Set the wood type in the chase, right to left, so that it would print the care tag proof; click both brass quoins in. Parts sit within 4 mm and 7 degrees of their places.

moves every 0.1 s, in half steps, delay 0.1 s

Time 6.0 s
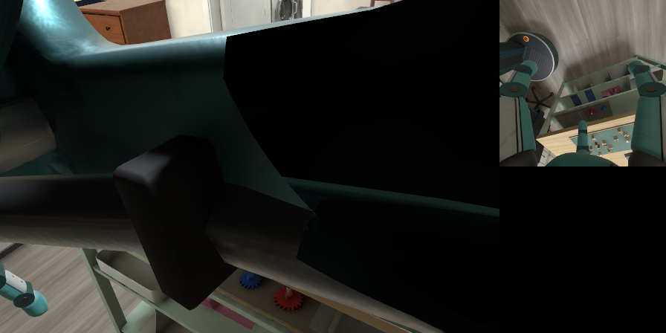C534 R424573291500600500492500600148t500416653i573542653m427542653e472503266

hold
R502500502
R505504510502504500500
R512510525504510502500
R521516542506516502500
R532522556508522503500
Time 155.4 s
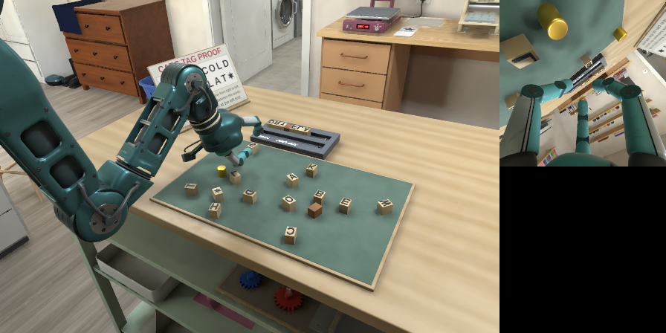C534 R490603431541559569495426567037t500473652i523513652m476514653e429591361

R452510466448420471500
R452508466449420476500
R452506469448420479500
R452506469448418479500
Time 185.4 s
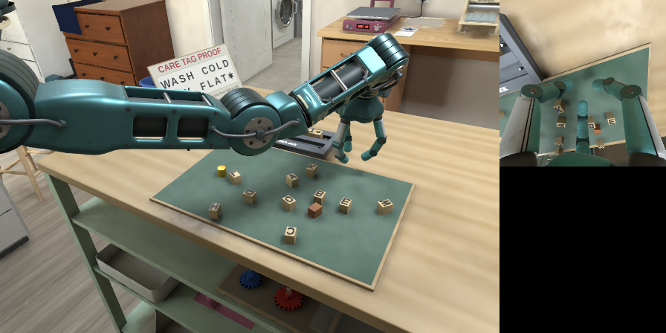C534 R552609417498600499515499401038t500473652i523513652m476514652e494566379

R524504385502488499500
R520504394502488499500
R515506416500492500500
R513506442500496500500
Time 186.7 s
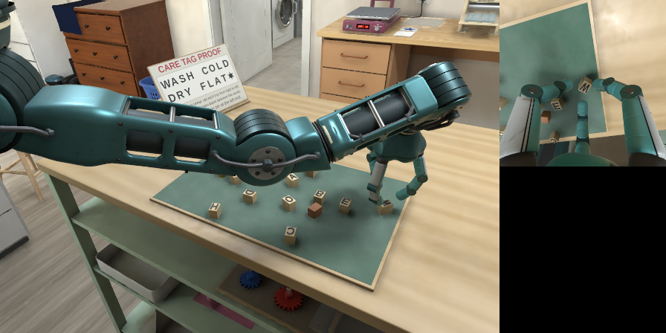C534 R559611386500600500525500403038t500473652i523513652m476514652e499567360

R497522507500498500500t500508500i494496500m506496500
R499522503t500510500i491495500m509495500
R500518500t500501500i499499500m501499500
R499510498t500502499i496497498m504497498
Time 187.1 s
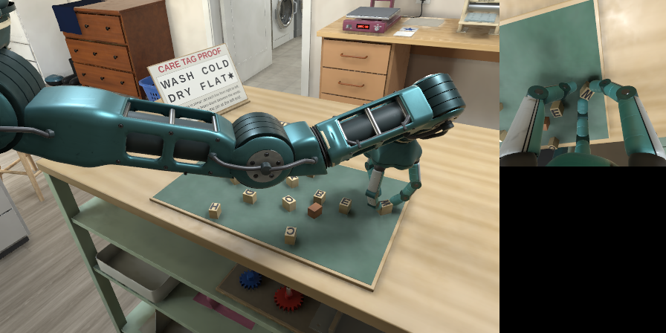C534 R558616387500600500526500403025t500481652i518511653m481511653e498568361

R500506500
Rt500504499i494497498m506497498
R500502500t500503499
hold
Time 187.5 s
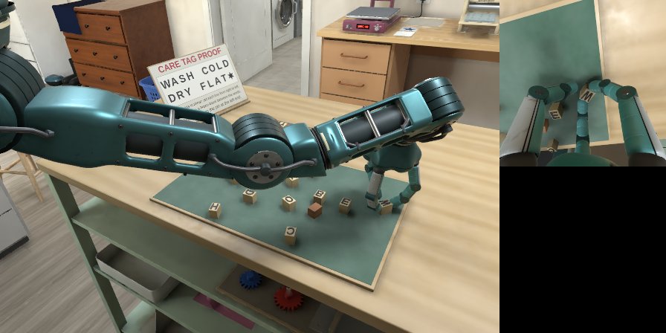C534 R558617387500600500526500403023t500482651i518510652m481511652e498569361

hold
R500500500
R500492500
R500482500
R500468500
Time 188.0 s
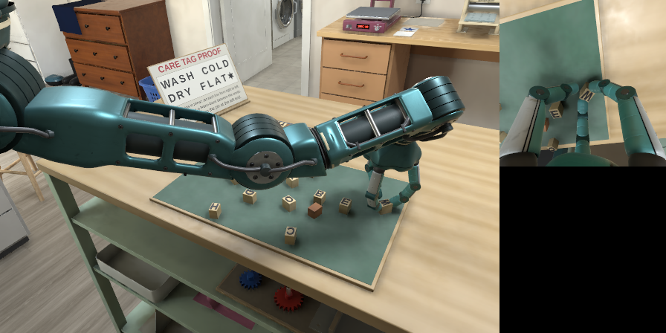C534 R558616387500600500526500403022t500484651i517510652m482511652e498569361

R499462503
R493468514499500506500
R481478534499498510500
R467482567498492511500
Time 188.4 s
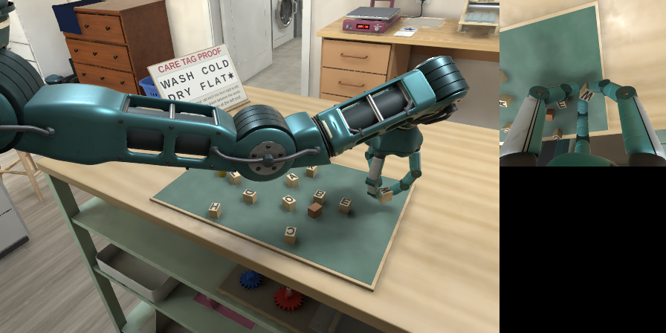C534 R557609389497600500526501403022t500484651i518510652m481511652e499566361

R453484597498486511500
R440490614498480511500
R432494620499478510500
R428498620498474508500
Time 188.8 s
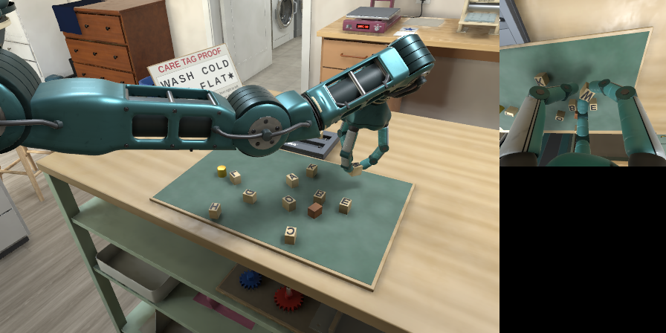C534 R546606410490599498537502407022t500484651i518510652m481511652e498562373

R425500617499472506500
R421498615499470503500
R416498613502468499500
R415502612504466495500
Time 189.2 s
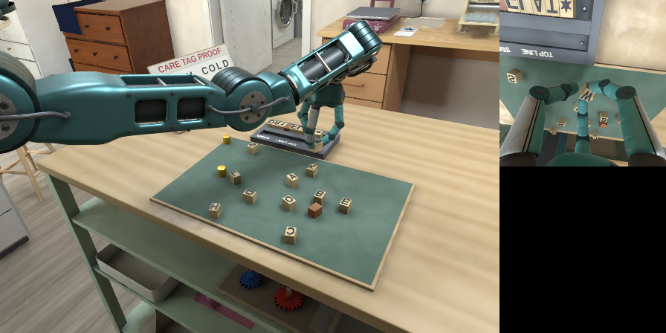C534 R529606436487599494556502417022t500484651i518510652m481511652e491560389

R414506607504466495500
R416508602506468494500
R422510593509470492500
R438510573509476492500
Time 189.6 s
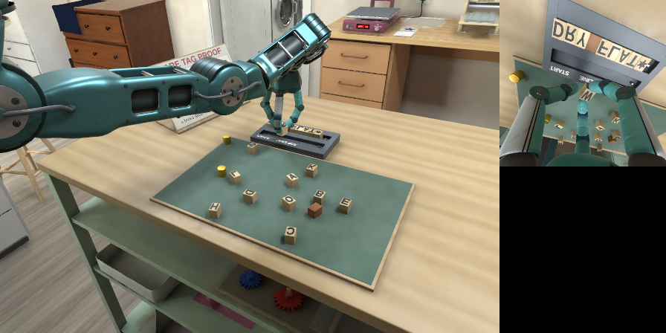C534 R511607459494600495575501434022t500484651i518510652m481511652e481559404

R455508555507480493500
R472508534506486494500
R487506518505490497500
R497504507
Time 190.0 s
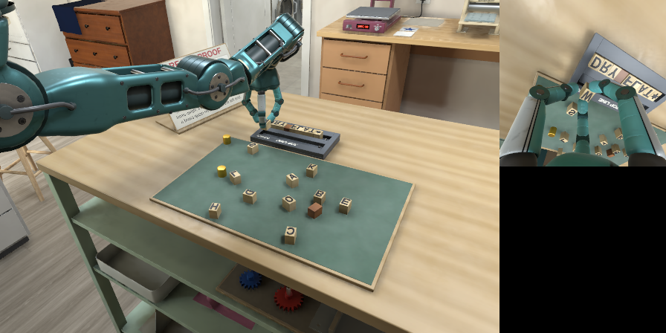C534 R502609469499600499583500445023t500484651i518510652m481511652e474560411

R499502503502498499500
hold
hold
R500500500
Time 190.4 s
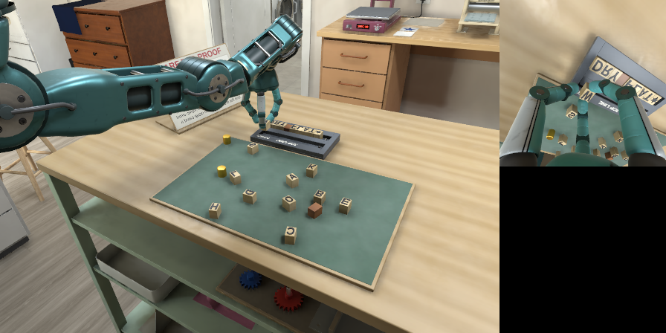C534 R502610470500600500584500446022t500484651i518510652m481511652e474560411

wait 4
R500498500
hold
hold
hold
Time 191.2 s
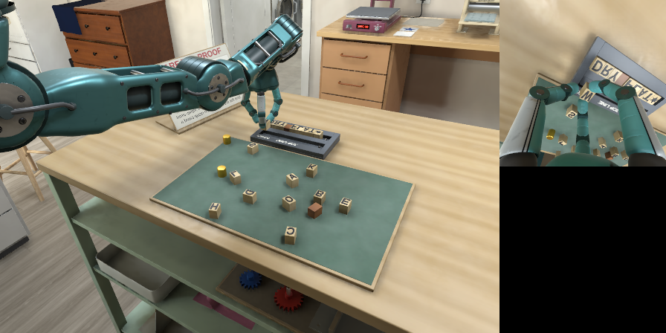C534 R502610470500600500584500446022t500484651i518510652m482511652e474560411

hold
hold
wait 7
R500502500500502500500
R499504503
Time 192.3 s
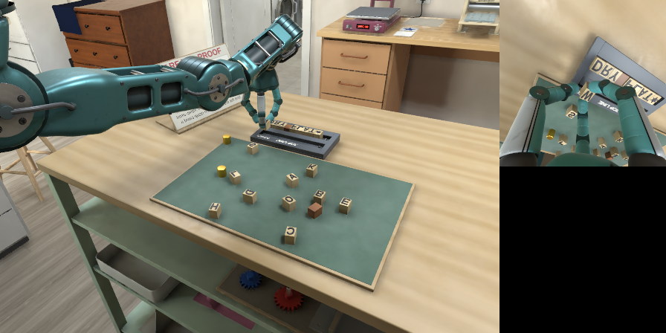C534 R502610470500600500584500446022t500484651i517510652m482510652e474560411

R499506503
R499508503
R500510500
R500510500
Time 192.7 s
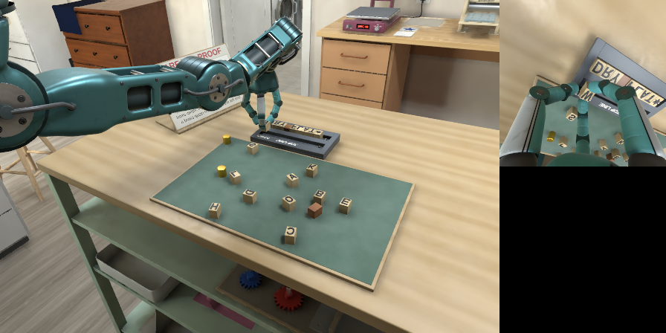C534 R502611470500600500584500445021t500484651i517510652m482510652e474560412

R500510500
R500512500
R500512500
R500512500
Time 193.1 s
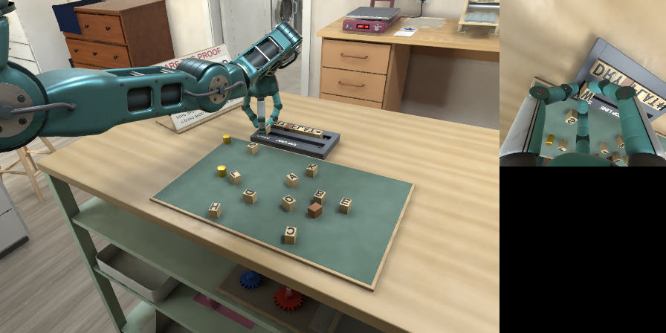C534 R502614470500600500584500446021t500484651i517510652m482510652e473561411

R498510501
R495504503
R492500505
hold
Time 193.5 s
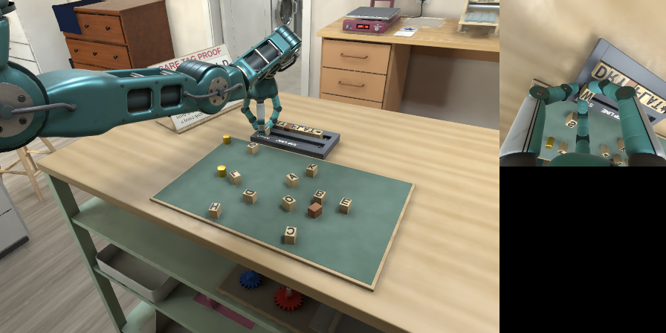C534 R502615471500600500584500445022t500484651i517510652m481511652e473562411

hold
hold
hold
hold
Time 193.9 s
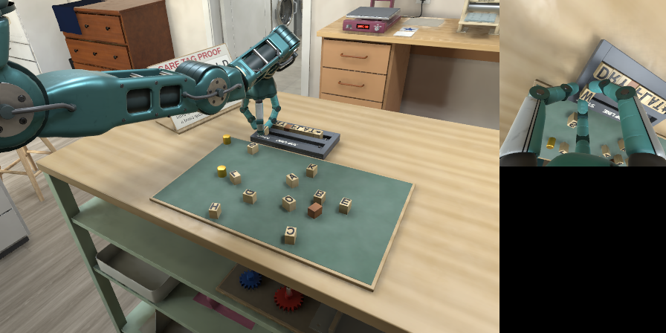C534 R501615471500600500584500445023t500484651i518510652m481511652e473562412

hold
hold
Rt500499500i496498498m504498498
Rt500496501i499499499m502499499
Rt500493502i502501500m499501500
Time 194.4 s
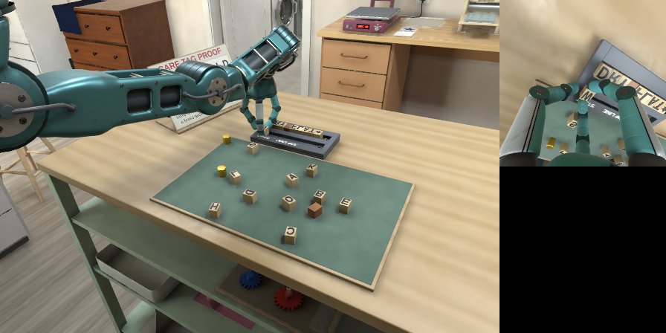C534 R501615471500600500584500445023t500483651i518510652m481511652e473562412

Rt500493501i503502500m498501500
Rt500496501
Ri502501500m499501500
Rt500499500i502501500
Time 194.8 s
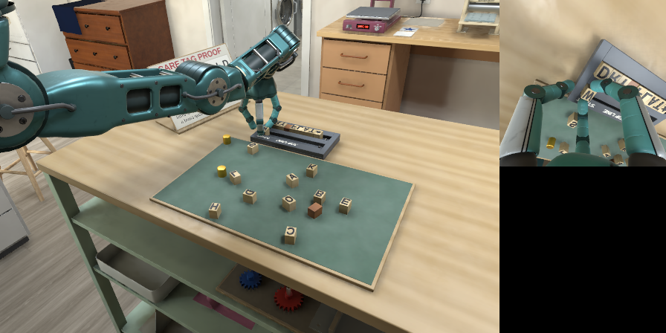C534 R501615471500600500584500445031t500476652i520512652m479512652e473562412

R500498500i502501501
R500496500t500498500i504503501m498501500
Rt500498500
hold
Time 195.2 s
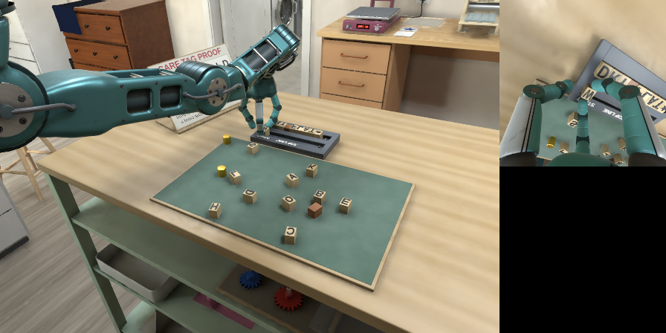C534 R501615471500600500584500445035t500474652i522513652m478513652e473562412

hold
hold
hold
R501494502
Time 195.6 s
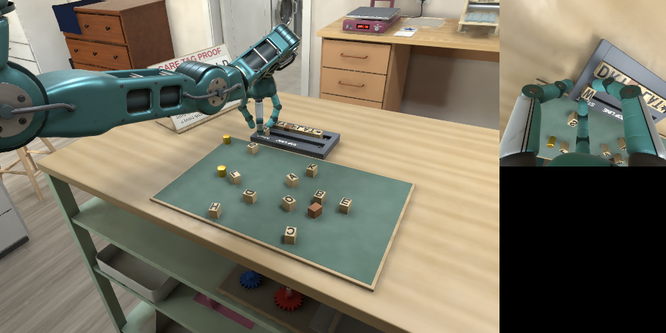C534 R501614471500600500584500445036t500473652i523513652m477513652e473562412

R501484502e500484500
R500472500e499474498
R499460498i499500500e499466498
R499452498e500462500
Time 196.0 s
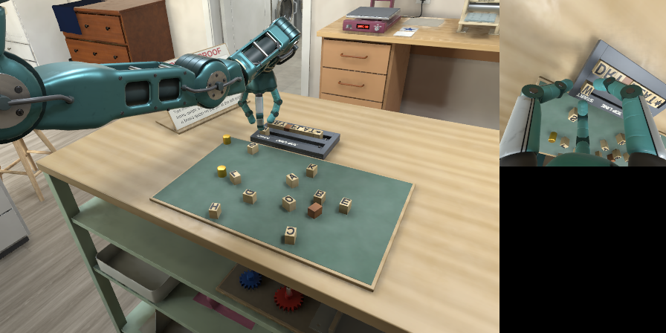C534 R501610471500600500584500445038t500473652i524514653m477513652e473559412

R500458500e499462498
R500464500e500464500
R500468500e499466498
R500466500e499466498
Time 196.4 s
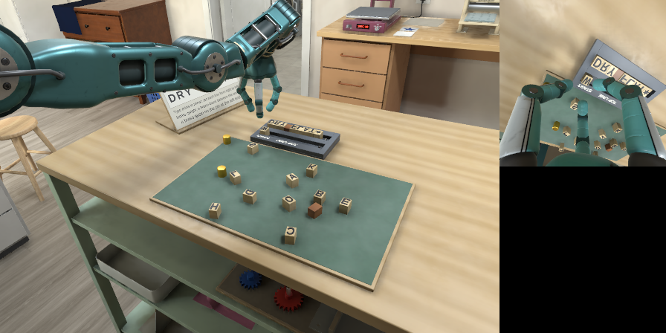C534 R501601471500600500584500445037t500473652i524514653m477513652e473551412

R500466500e499466498
R500468500e499468498
R500470500e499470498
R500472500e499470498
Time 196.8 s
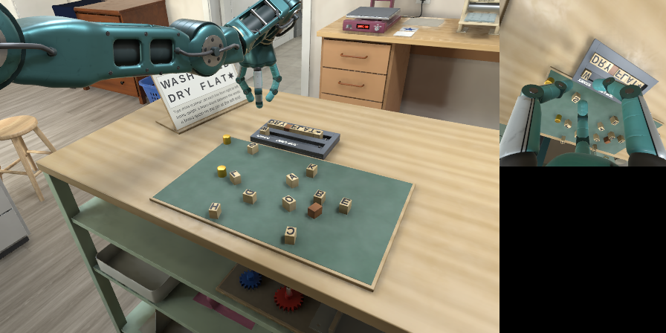C534 R501594471500600500584500445037t500473652i524514653m477513652e473544412

R500468500e499468498
R500466500e499468498
R500468500e499468498
R500468500e499468498
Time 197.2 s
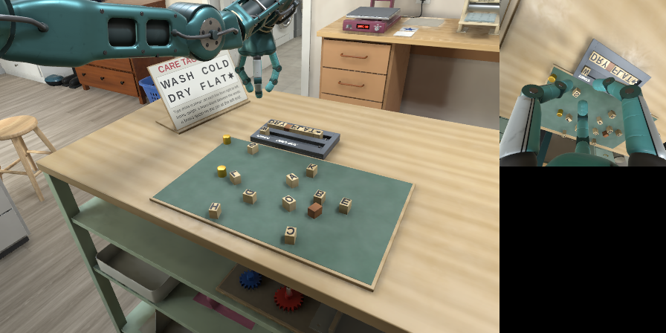C534 R501587471500600500584500445037t500473652i524514653m477513652e473537412

R500470500e499470498
R500470500e499470498
R500470500e499470498
R500470500e499470498
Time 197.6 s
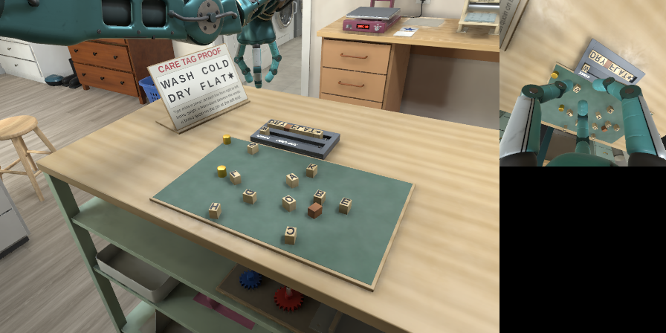C534 R501580471500600500584500445037t500473652i524514653m477513652e473530412

R500470500e499470498
R500470500e499470498
R500470500e499470498
R500468500e499470498
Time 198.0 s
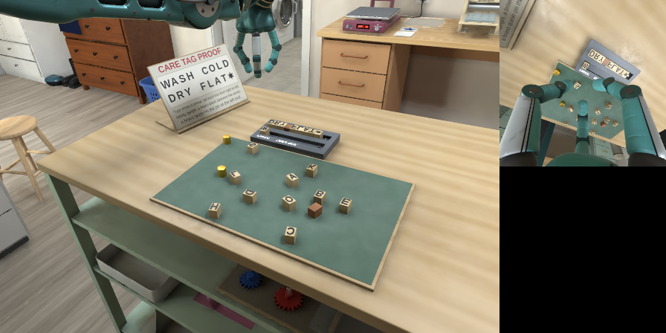C534 R501574471500600500584500445037t500473652i524514653m477513652e473523412

R500474500e499472498
R500484500e499474498
Re499486498
R500498500
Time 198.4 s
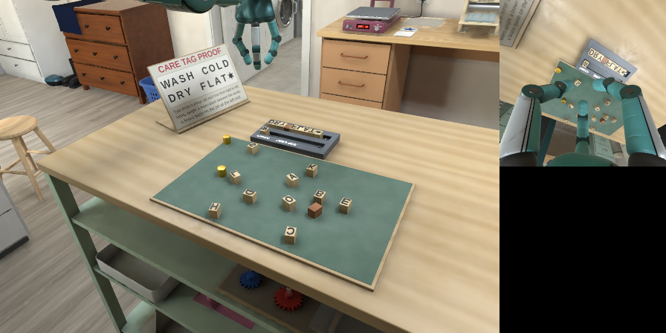C534 R501569471500600500584500445037t500473652i524514653m477513652e473517412

hold
hold
R500502493505504497500t500499500m499500500
R500508481509506492500
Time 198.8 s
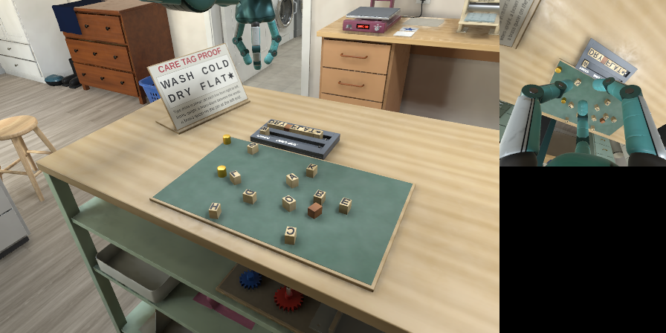C534 R501569471500600500584500445037t500473652i524514653m477513652e473517412

R507522474516494478500
R519532474522480460500
R523538469524468449500
R521536463523462443500
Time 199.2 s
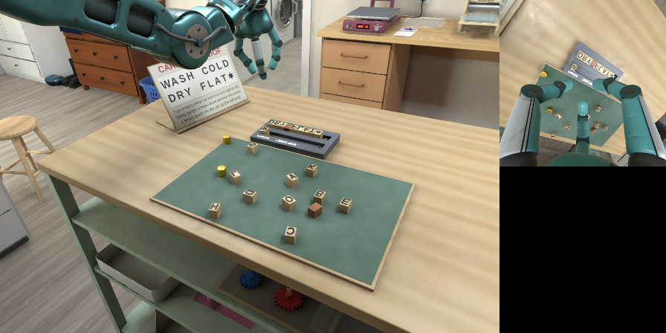C534 R504574466521597515587489451038t500472652i523514653m477514652e468538404

R516536454516458440500
R511538447508454438500
R508538442498448437500
R506536439489444438500
